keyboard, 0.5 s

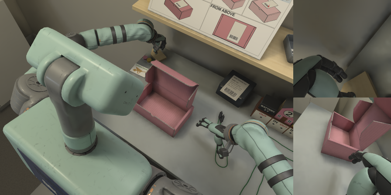R 224 767 317, -13 98 -16, -40 10 91, 81, tips 13 -31 89, 18 110 90, 3 110 91. L 64 805 816, 0 100 0, -67 0 -74, 30, tips 13 -19 104, 18 -61 105, 4 -63 105. Base. Camera 1653, 0 83 55, 100 0 0

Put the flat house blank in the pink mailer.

L> x16 thumb 0 -5 0 index 0 6 0 middle 0 8 0
